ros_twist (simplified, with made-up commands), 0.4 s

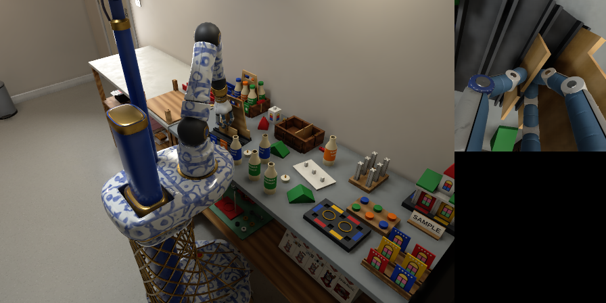R 396 261 71, 12 1 -99, 99 12 12, 3, tips 0 -13 147, 7 5 146, -6 5 147. Base. Camera -421 -855 947, 47 64 -60, 79 -62 -4

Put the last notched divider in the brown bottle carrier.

twist: {linear: {x: -0.002, y: -0.002, z: 0.019}, angular: {x: 0.00, y: 0.00, z: 0.00}}
gripper: {position: 0.000}
thumb: {thumb_x: 0.000, thumb_y: 0.014, thumb_z: -0.009}
index: {index_x: -0.016, index_y: -0.011, index_z: -0.014}
middle: {middle_x: 0.019, middle_y: -0.012, middle_z: -0.013}
cmd_vel: {linear: {x: 0.000, y: 0.000}, angular: {z: 0.000}}
